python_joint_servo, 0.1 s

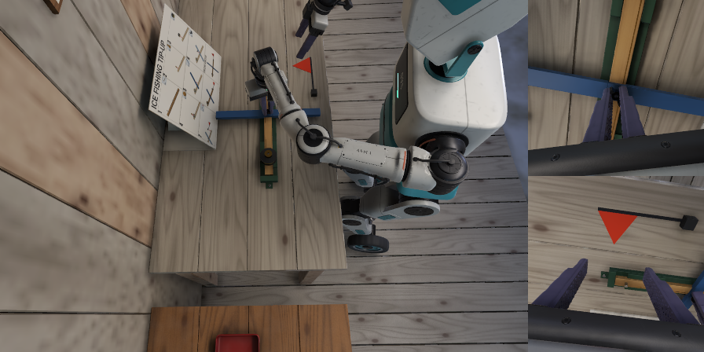R joints 114 74 -108 126 -96 76 -136, 438 -299 123, 34 5 -94, -15 99 0, 89. L joints 85 -5 -85 56 83 -92 -1, 522 -54 48, 0 0 -100, 87 48 0, 12. Torso joints 322. Base. Camera 389 613 1074, 10 -37 -92, -99 -16 -4
right.servo_j([1.991, 1.289, -1.890, 2.203, -1.670, 1.320, -2.371])
right.gripper.move(0.089)
left.servo_j([1.482, -0.079, -1.485, 0.980, 1.446, -1.597, -0.011])
left.gripper.move(0.012)
torso.move(0.322)
base.move(0.000, 0.000, 0.000)

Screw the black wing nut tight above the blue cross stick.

right.servo_j([1.991, 1.290, -1.889, 2.203, -1.669, 1.321, -2.371])
left.servo_j([1.486, -0.075, -1.491, 0.983, 1.453, -1.595, -0.483])
left.gripper.move(0.006)
